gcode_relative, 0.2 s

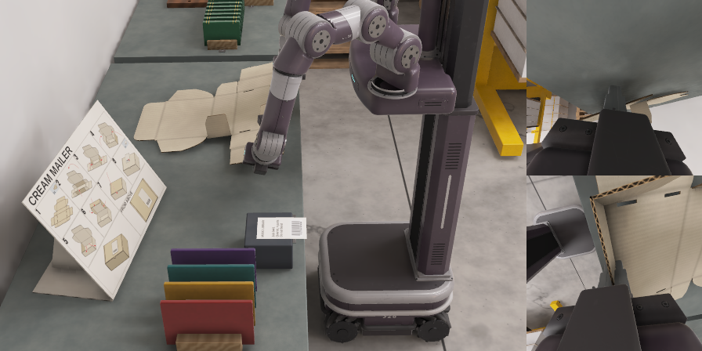R 340 15 99, 8 -1 -100, 100 -1 8, 7. L 426 271 31, 19 -63 -75, 97 1 24, 0. Base. Camera 357 1808 1103, 3 -81 -58, -100 -1 -3

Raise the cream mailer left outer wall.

T1 G91 G1 X-0.5 Y-0.6 Z-4.8 A0.0 B-0.2 C-0.1 S0.5
T2 G91 G1 X-0.1 Y-7.4 Z0.8
